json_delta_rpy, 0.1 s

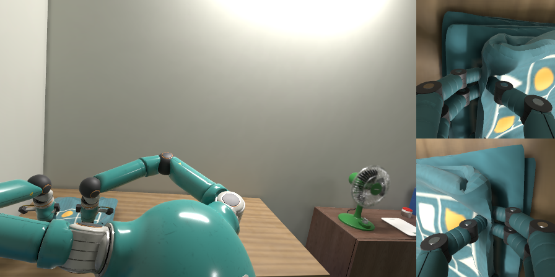R 476 125 71, 42 -12 -90, -82 38 -43, 0, tips 0 -6 144, 12 12 146, -12 11 147. L 528 243 72, 37 -24 -90, 84 -34 43, 0, tips 0 7 145, 12 -11 145, -12 -9 147. Base. Camera -525 395 669, 77 -61 -18, -60 -79 14

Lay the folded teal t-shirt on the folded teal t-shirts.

{"right": {"position": {"x": -2.3, "y": 1.1, "z": -0.8}, "rotation": {"roll": 0.1, "pitch": 0.2, "yaw": 0.0}}, "left": {"position": {"x": -1.8, "y": 1.0, "z": -0.7}, "rotation": {"roll": 0.3, "pitch": 0.1, "yaw": -0.2}}}
